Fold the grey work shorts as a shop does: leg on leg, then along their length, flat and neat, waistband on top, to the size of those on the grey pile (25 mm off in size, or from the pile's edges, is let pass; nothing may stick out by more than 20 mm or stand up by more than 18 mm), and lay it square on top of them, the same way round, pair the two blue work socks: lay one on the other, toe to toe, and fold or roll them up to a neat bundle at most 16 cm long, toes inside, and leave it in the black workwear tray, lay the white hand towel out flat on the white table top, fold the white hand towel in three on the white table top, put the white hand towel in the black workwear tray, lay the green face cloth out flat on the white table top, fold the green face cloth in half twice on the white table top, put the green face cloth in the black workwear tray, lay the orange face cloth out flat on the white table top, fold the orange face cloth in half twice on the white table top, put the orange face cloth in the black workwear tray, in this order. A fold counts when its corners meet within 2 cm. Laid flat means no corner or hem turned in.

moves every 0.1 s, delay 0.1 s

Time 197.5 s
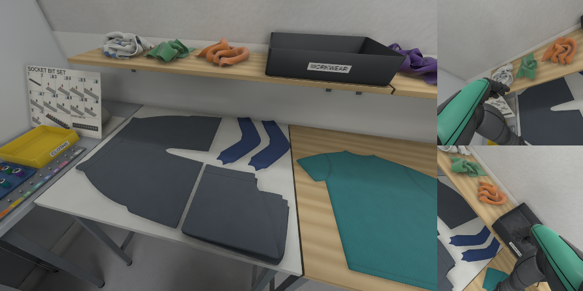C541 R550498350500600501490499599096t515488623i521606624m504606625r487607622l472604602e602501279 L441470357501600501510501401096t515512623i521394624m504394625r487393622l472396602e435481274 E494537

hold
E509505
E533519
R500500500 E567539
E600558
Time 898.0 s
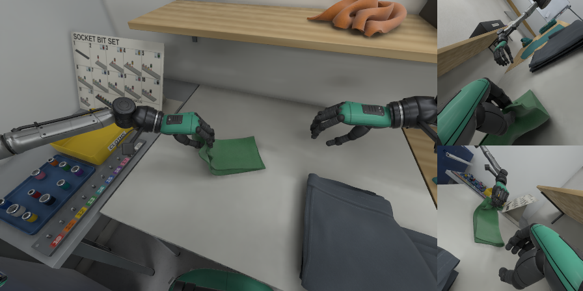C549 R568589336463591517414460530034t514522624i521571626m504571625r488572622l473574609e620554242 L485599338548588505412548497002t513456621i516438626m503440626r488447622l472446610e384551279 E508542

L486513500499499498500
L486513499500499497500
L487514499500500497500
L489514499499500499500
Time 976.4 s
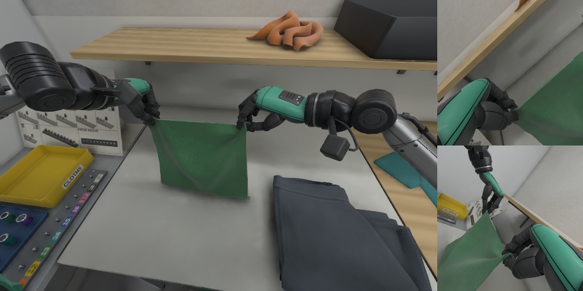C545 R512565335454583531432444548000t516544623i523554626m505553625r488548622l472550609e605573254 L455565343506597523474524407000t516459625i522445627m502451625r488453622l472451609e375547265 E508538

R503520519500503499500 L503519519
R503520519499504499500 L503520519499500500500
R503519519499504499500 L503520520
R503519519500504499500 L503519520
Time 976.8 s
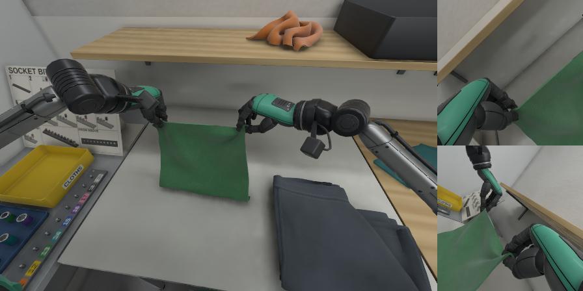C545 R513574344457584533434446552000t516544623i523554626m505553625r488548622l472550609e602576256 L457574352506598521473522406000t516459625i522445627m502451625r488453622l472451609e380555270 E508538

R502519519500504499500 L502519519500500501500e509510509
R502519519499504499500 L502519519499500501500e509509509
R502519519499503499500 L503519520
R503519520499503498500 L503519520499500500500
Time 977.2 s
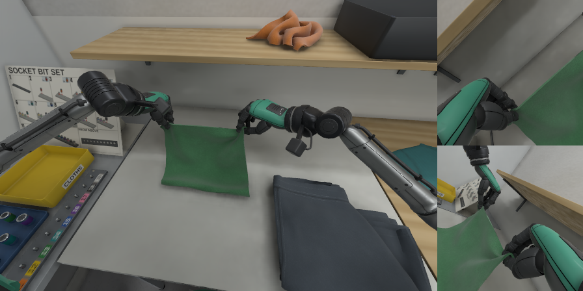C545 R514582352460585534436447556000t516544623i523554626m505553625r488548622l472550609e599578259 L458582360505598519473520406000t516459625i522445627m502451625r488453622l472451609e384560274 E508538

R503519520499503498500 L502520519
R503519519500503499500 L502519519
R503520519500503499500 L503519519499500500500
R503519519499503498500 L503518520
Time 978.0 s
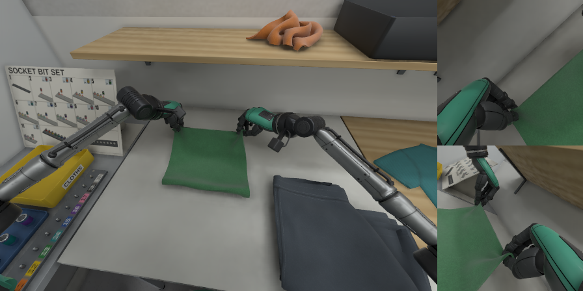C545 R516599369466588534438452562000t516544623i523554626m505553625r488548622l472550609e589580265 L460599377504599516472517405000t516459625i522445627m502451625r488453622l472451609e395569282 E508538

L500499499
hold
hold
hold
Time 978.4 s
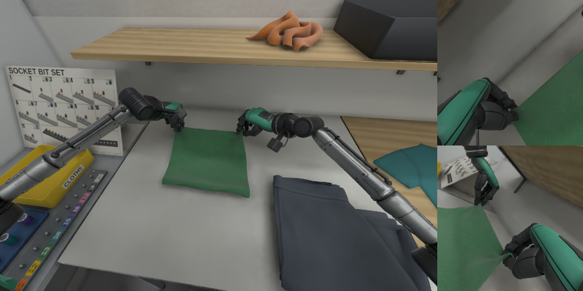C545 R516599369466587534439452562000t516544623i523554626m505553625r488548622l472550609e589581266 L460599377504598517473518405000t516459625i522445627m502451625r488453622l472451609e396570283 E508538

R501500501
hold
hold
hold
R501505506500501499500 L500505506499500500500
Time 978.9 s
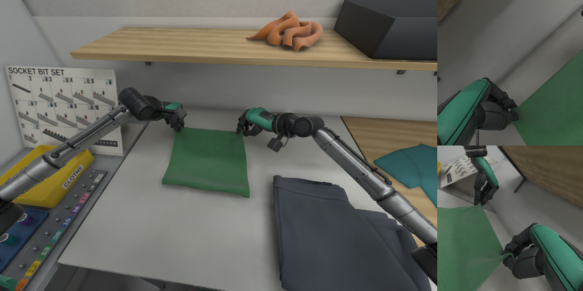C545 R517599370466587534439452562000t516544623i523554626m505553625r488548622l472550609e589581266 L460599377504598517473518405000t516459625i522445627m502451625r488453622l472451609e396570282 E508538

R502510512500502499500 L501510512
R502513514499503500500 L502512515
R502512514 L501512515500499500500
R502511514500502499500 L502511514499499500500
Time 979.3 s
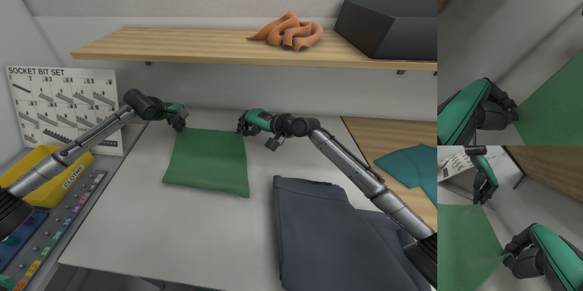C545 R517603374467588534440452564000t516544623i523554626m505553625r488548622l472550609e586581268 L460603382504599516473516405000t516459625i522445627m502451625r488453622l472451609e399571284 E508538

R502511514500502499500 L502511514
R502512514500502499500 L501511514
R502512514500503499500 L501512514
R502512514500503499500 L501512515499500500500
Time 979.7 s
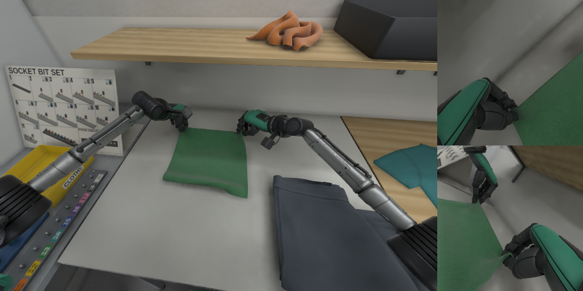C545 R518608380469588535441453566000t516544623i523554626m505553625r488548622l472550609e581580271 L461608388504599515473515405000t516459625i522445627m502451625r488453622l472451609e404572288 E508538

R502512515500502499500 L502512516
R503513516499502499500 L502512516
R503512515499503499500 L502512514500500500500
R501507509 L501507508
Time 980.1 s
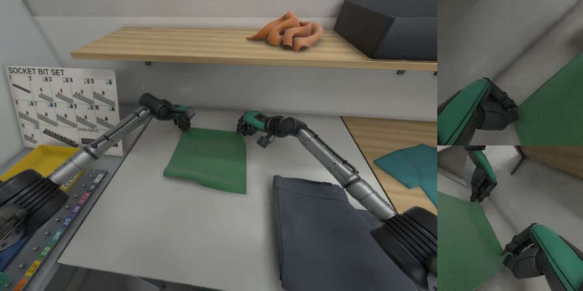C545 R519614387471589535443454568000t516544623i523554626m505553625r488548622l472550609e576579275 L462614395504599513473514405000t516459625i522445627m502451625r488453622l472451609e411573292 E508538

hold
hold
R501499499
L500500500
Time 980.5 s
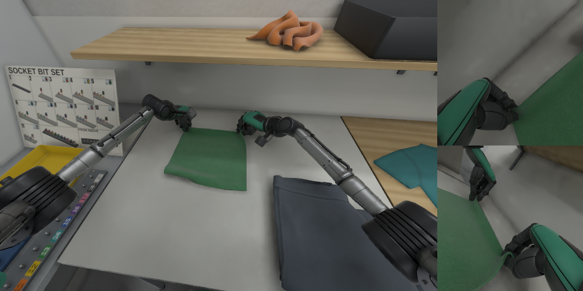C545 R519616389472589535444455569000t516544623i523554626m505553625r488548622l472550609e573579277 L462616397504599513473514405000t516459625i522445627m502451625r488453622l472451609e413573293 E508538

hold
R501500502500501500500 L500500503
R501499506499503500500 L500499507
R501499510499504499500 L501499510
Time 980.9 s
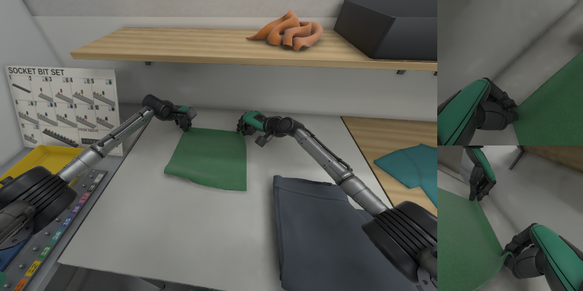C545 R519616389472589535444455569000t516544623i523554626m505553625r488548622l472550609e573579277 L463616397504599513473514405000t516459625i522445627m502451625r488453622l472451609e413573293 E508538

R501499511499503499500 L501500511
R502500510499504499500 L502501511
R502499510499504499500 L501499511500500501500
R501500507499503499500 L501499508
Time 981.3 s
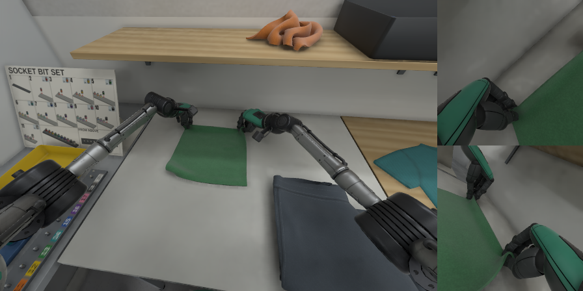C545 R520616394475590535447457573000t516544623i523554626m505553625r488548622l472550609e570576280 L463616402504599513473514405000t516459625i522445627m502451625r488453622l472451609e418571296 E508538

hold
hold
hold
R500501500 L499502500
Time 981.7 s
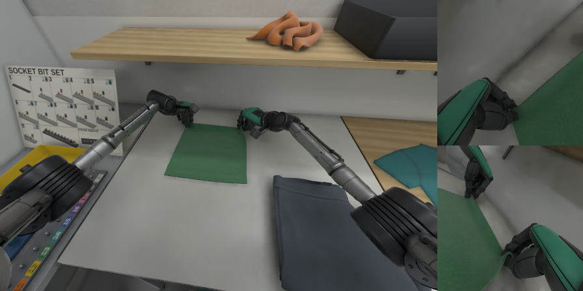C545 R520616395476591535449458575000t516544623i523554626m505553625r488548622l472550609e569575281 L464616404503599513473513405000t516459625i522445627m502451625r488453622l472451609e420570298 E508538

R501502501t504532482i496478490m500490495 L499503500t504460477i496527487
R502501501t503523489i497485493m500494497r500503500l500503500 L500502502t503470485i497520492m502505496r499496500l499497500
R503499500t500507497i498494497m499499499r500506500l499505500 L500499504t500485494i498511496m502502498l500496500
R505498500t499490501i498507499m499509500r500516501l500513500 L500497505t498503499i498496499m501492500r500490500l500491500
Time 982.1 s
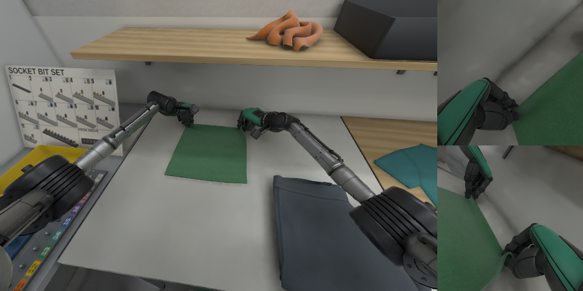C545 R520616396476591535449458575000t516543623i522554626m505553625r488549622l472551609e568575281 L463617405503599513473513405000t518459625i526446627m503451625r488451622l472450609e420571298 E508538

R507498499t500493501i499502499m500503500r500507500l501506500 L500497504t496499499i495503498m501498500r500497500l500497500
R508497499t500487502i499507499m500507500r500508500l501508500 L500497503t497505499i497497498m501493500r500494500l500494500
R508497498t500493501i500504500m500503500r500502499 L501496503t498511499i497493497m501489500r500491500l499491500
R509493498499502500500t500491500i500508500m500508500r500508500l500508500e511497499 L500493501499500500500t498518499i498485497m501482500r500486500l500488500
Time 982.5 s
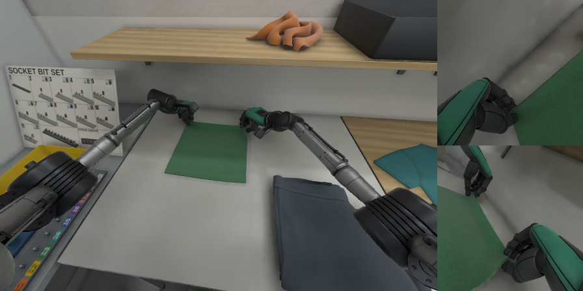C545 R523616395476591535449458575011t515534624i521560625m504560625r488560622l473561609e570575281 L463616407503599513473513405003t515462624i521443625m504444625r487444622l472443609e422569299 E508538

R510490498497504499500t500498500i500502501m500502500r500503500l500504500 L500491499t500514500i500488500m500487500r500488500l500491500
R510488498497504498500t500494500i500506500m500506500r500507500l500508500 L499488498499501500500t501507501m499494501l501492500
R508489497497505498500i500505500m500505500r500505500 L499489497498501500500t501501501i501499502r500497500
R501492499494509497500 L499493498498501500500t501499500m500501500
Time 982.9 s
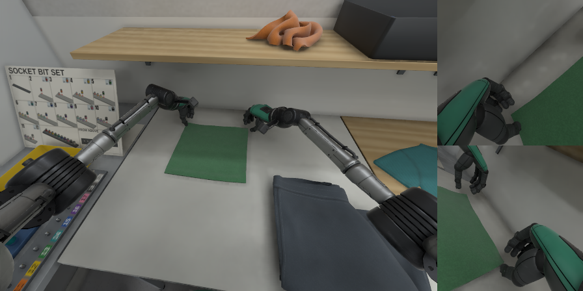C545 R528612395480592533453461579024t515528624i521566625m504566625r488567622l473569609e575574280 L463612406503599511472512405032t515477624i520430625m504429625r487431622l472430609e422568300 E508538

R492496501491514497500 L500497499498500501500
R488497503490516497500 L500499499498500501500
R488498503490517497500
R489497503490517497500 L500499499498500500500
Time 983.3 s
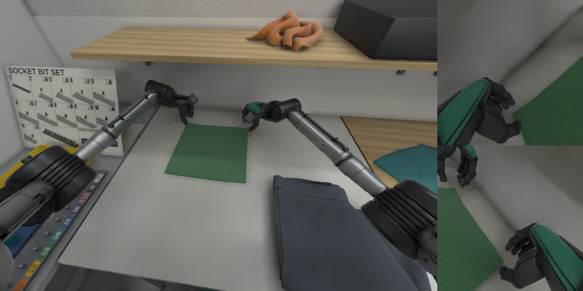C545 R525610395489597524469474591030t515525624i521570625m504569625r488570622l473572609e572571282 L463611405502600508472509404030t515476624i521431625m504430625r487430622l473429609e422567300 E508538

R489498502490517496500
R489498502490516496500 L500498499499500501500
R490498502491515497500 L499499499498500501500
R493498501494510498500
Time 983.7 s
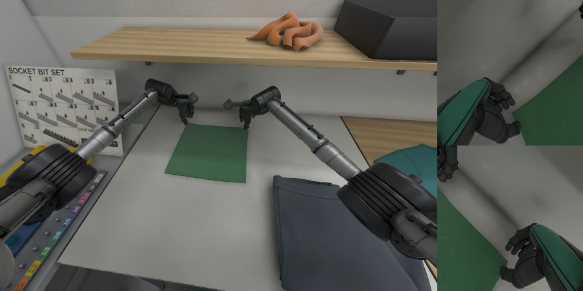C545 R521610395498599510492490599030t515525624i521570625m504570625r488570622l473572609e561566288 L463610405502600506472506404030t515476624i521431625m504430625r487430622l473429609e422566301 E508538

hold
hold
hold
hold
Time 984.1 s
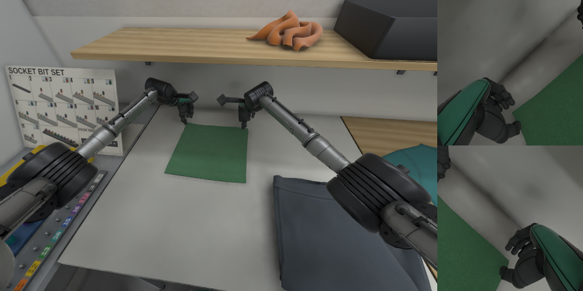C545 R520609395500600507498493600030t515525624i521570625m504570625r488570622l473572609e556563290 L463610405502600505472505404030t515476624i521431625m504430625r487430622l473429609e423566301 E508538

hold
hold
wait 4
B504500500
B509500501
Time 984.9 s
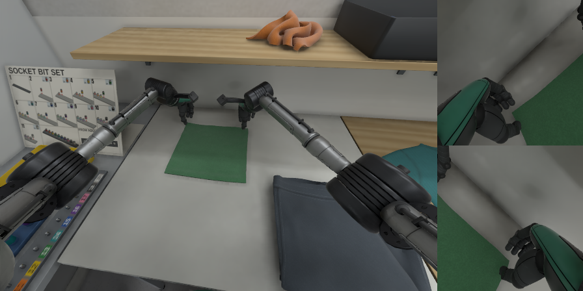C545 R520609395500600507498493600030t515525624i521570625m504570625r488570622l473572609e556563290 L463610405502600505472505404030t515476624i521431625m504430625r487430622l473429609e423566301 E508538

L501501501 B510500501
B506500501
hold
hold
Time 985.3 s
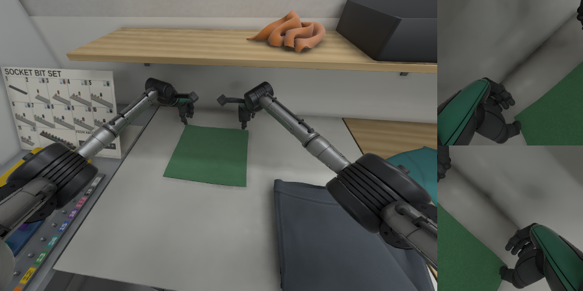C545 R520610395500600507498493600030t515525624i521570625m504570625r488570622l473572609e556563289 L463611405502600505472505404030t515476624i521431625m504430625r487430622l473429609e423566300 E508538

hold
hold
hold
hold
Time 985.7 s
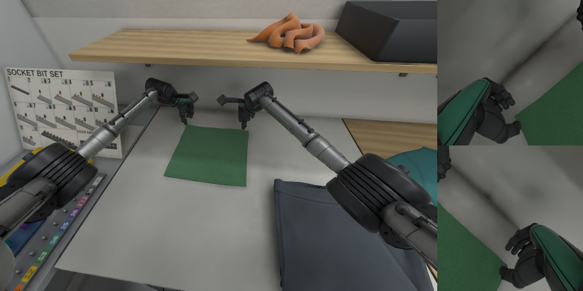C545 R520609396500600507498493600030t515525624i521570625m504570625r488570622l473572609e556563290 L463610405502600505472505404030t515476624i521431625m504430625r487430622l473429609e423566302 E508538

hold
hold
R501505500497500500500 L501504500498500501500
R503512502494501500500 L502510501495500501500
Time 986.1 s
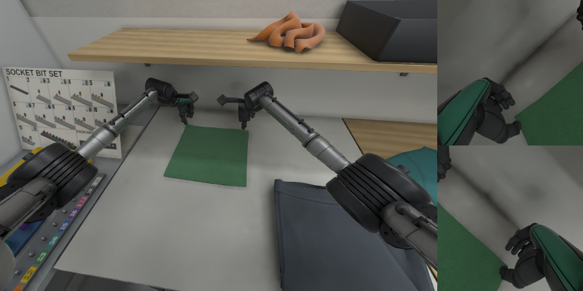C545 R520609395500600507498493600030t515525624i521570625m504570625r488570622l473572609e556563290 L463610405502600505472505404030t515476624i521431625m504430625r487430622l473429609e423566301 E508538

R503515503493501500500e482483507 L503512502494501502500
R503514502494501500500e480480507 L503511502495501502500
R503511501e483487505 L502511500
R501508500e490494501 L501509500
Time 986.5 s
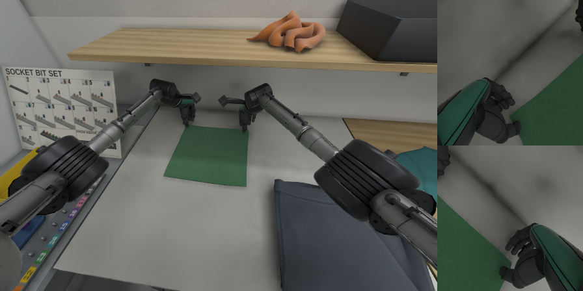C545 R521615396500600497499503600030t515525624i521570625m504570625r488570622l473572609e549557292 L464615405499600497471497404030t515476624i521431625m504430625r487430622l473429609e429564304 E508538

R500505499e496500501 L500506499
R500501500e499501501
Re499500501
L500500500
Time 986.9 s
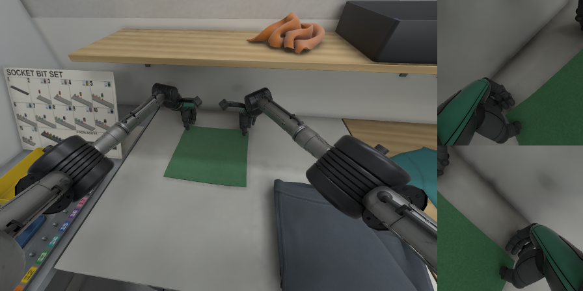C545 R522618396500600497499503600030t515525624i521570625m504570625r488570622l473572609e546556293 L464618405499600497471497404030t515476624i521431625m504430625r487430622l473429609e430564304 E508538

hold
hold
R500502500 L500501500
R500503500 L500502500
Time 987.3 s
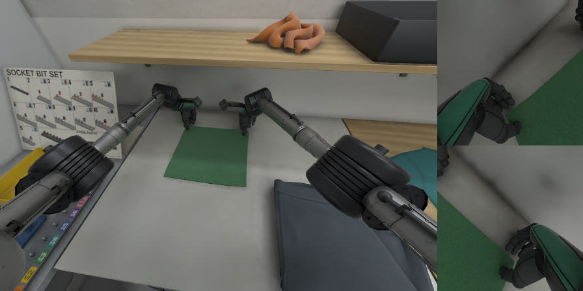C545 R522618396500600497499503600030t515525624i521570625m504570625r488570622l473572609e546556293 L464618405499600497471497404030t515476624i521431625m504430625r487430622l473429609e431564304 E508538

R500503499 L500503499
R501503499 L500503499
R501504500 L500503500
R500504500t500499500 L500504500
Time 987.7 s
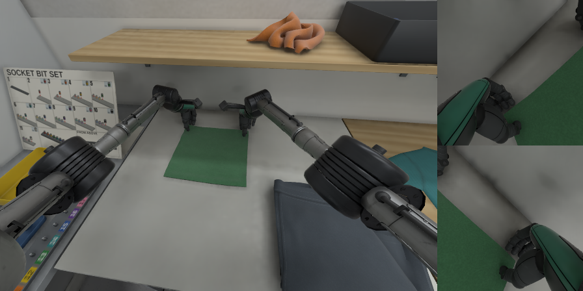C545 R522620396500600497499503600029t515525624i521570625m504570625r488570622l473572609e545556293 L464620405499600497471497404030t515476624i521431625m504430625r487430622l473429609e431565304 E508538

hold
Lt500500501
Rt500498501 Li501500500
hold
Rt500500501i500498500m500497500r500498500l500498500 Lt500498500i500502500m500502500r500502500l500502500
R500505499t501504499m500498500r500494500l500495500 L499504499t500494499i500503500m500501500r500506500l500506500
R500505498t502516496i500492499m500495499l500494500 L499504498t501486496i499507498m500503499
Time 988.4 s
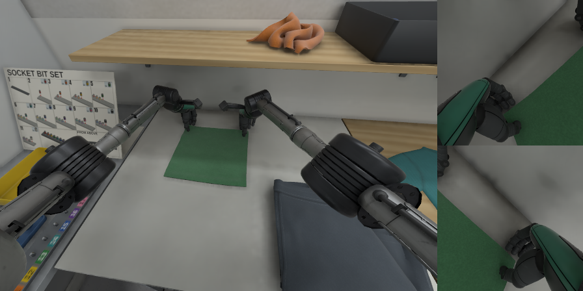C544 R521620396500600497499503600029t515525624i521569625m504569625r488570622l473571609e544555293 L464620406499600497471497404029t515475625i521431625m504431625r487431622l473429609e431564304 E508538

R501505497t503528490i499486496m500493497r500495500 L499504498t503475492i499512496m500506498r500505500
R501504498t504533486i499482494m500491496l500497500 L499504498t504468487i499517494m500509497l500502500
R500503497499501500500t503525488i499485495m500491497r500497500l500497500 L499503498t504473487i500515495m500508497
R501503497r500497500l500497500 L498502497i500513496m500507498r500502500l500503500
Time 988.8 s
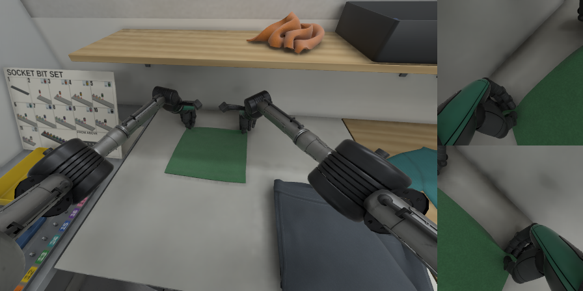C545 R521620395500600497499503600002t516544619i520560623m504561623r488563622l472565609e548558292 L464621404499600497471497404002t517456619i520441623m504437623r487437622l472434609e430566303 E508538

R501504496t503520490i500485495m501495499r500497500l500497500 L498503497t502483491i500515495m500506498r500503500l500503500
R501504496t503521489i500483494m501494499r500497500l500497500 L499504497t502484492m500507498r500503500l500503500
R501504496t503522489i500482494m501493499r500497500l500497500 L499504497t502483491i499516494m500508498r500503500l500503500
R501505496t503522488r500497500l500497500 L499505497t502482491i499517494r500503500l500503500
